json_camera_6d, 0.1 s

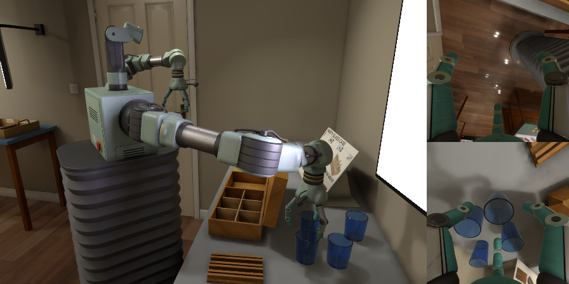R 305 263 932, 1 96 30, -31 -28 91, 96, tips 0 -56 147, 48 28 146, -49 28 147. L -174 -178 1485, 1 96 29, 53 24 -81, 142, tips 0 82 147, 71 -41 147, -71 -41 147. Base. Camera 670, -1 -96 -29
{"right": {"position": [0.305, 0.263, 0.932], "rotation": [-0.951, 0.096, -0.294, -0.309, -0.279, 0.909], "gripper": 0.096, "thumb": [0.000, -0.056, 0.147], "index": [0.048, 0.028, 0.146], "middle": [-0.049, 0.028, 0.147]}, "left": {"position": [-0.174, -0.178, 1.485], "rotation": [0.849, -0.163, 0.502, 0.528, 0.245, -0.813], "gripper": 0.142, "thumb": [0.000, 0.082, 0.147], "index": [0.071, -0.041, 0.147], "middle": [-0.071, -0.041, 0.147]}, "base": [0.000, 0.000, 0.000]}

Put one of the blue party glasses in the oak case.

{"right": {"position": [0.310, 0.268, 0.939], "rotation": [-0.956, 0.097, -0.276, -0.292, -0.276, 0.916], "gripper": 0.096, "thumb": [0.000, -0.056, 0.147], "index": [0.049, 0.028, 0.147], "middle": [-0.049, 0.028, 0.147]}, "left": {"position": [-0.175, -0.178, 1.484], "rotation": [0.849, -0.163, 0.502, 0.528, 0.243, -0.814], "gripper": 0.142, "thumb": [0.000, 0.082, 0.147], "index": [0.071, -0.041, 0.147], "middle": [-0.071, -0.041, 0.147]}, "base": [0.000, 0.000, 0.000]}
